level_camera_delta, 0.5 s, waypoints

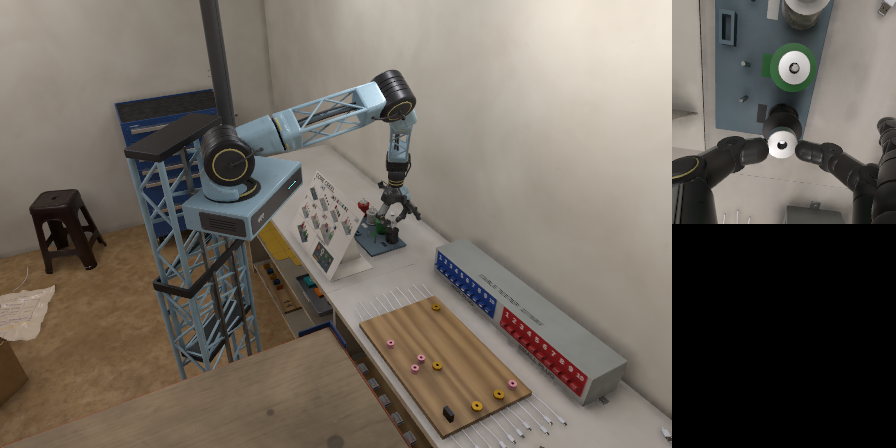R 213 1045 1667, -1 100 0, 85 1 53, 27, tips 0 -28 158, 30 111 168, 0 22 161, -30 110 168. Base. Camera 1156, -1 53 85, 100 2 0

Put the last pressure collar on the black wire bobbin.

R500523500500500500485t500503499i500500500m500497499r500500500 B500500500
